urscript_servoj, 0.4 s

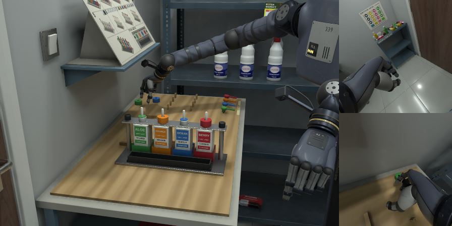R joints 26 67 -38 70 35 -55 98, 525 -663 71, 29 6 -96, 17 -99 -1, 41, tips 15 8 124, 15 85 125, 7 44 74, -10 40 66, -22 39 59. L joints 78 81 -94 124 31 -71 106, 499 409 203, 24 -5 -97, -69 -71 -14, 0, tips 15 -37 124, 17 -57 126, 6 -44 74, -10 -40 66, -21 -39 60. Torso joints 781. Base. Camera 915 931 610, -29 -89 -35, -95 31 -1
servoj([0.4510, 1.1777, -0.6621, 1.2225, 0.6085, -0.9530, 1.7149]) # right
rq_move(146) # right
set_thumb([0.015, 0.008, 0.124]) # right
set_index([0.015, 0.085, 0.125]) # right
set_middle([0.007, 0.044, 0.074]) # right
set_ring([-0.010, 0.040, 0.066]) # right
set_little([-0.022, 0.039, 0.059]) # right
servoj([1.3557, 1.4210, -1.6461, 2.1578, 0.5459, -1.2456, 1.8588]) # left
rq_move(255) # left
set_thumb([0.015, -0.037, 0.124]) # left
set_index([0.017, -0.057, 0.126]) # left
set_middle([0.006, -0.044, 0.074]) # left
set_ring([-0.010, -0.040, 0.066]) # left
set_little([-0.021, -0.039, 0.060]) # left
set_torso([0.781])
set_base([0.000, 0.000, 0.0000])

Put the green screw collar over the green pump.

servoj([0.5463, 1.0793, -0.6190, 0.8445, 0.6221, -0.7970, 1.6077]) # right
rq_move(147) # right
set_ring([-0.010, 0.040, 0.065]) # right
set_little([-0.021, 0.039, 0.059]) # right
servoj([1.3557, 1.4205, -1.6464, 2.1564, 0.5460, -1.2449, 1.8585]) # left
set_little([-0.021, -0.039, 0.059]) # left
